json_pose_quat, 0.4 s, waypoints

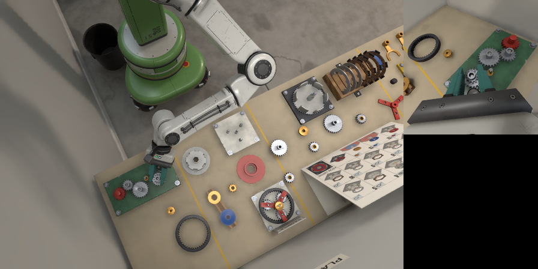R 750 -267 57, 58 -50 -64, -66 -75 0, 31. Camera 880 -158 1073, -19 10 -98, 45 89 1
{"arm": {"position": [0.750, -0.267, 0.057], "rotation": [0.147, 0.848, -0.318, 0.397], "gripper": 0.031}}

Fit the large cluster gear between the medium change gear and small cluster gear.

{"arm": {"position": [0.751, -0.261, 0.072], "rotation": [0.144, 0.851, -0.310, 0.399]}}
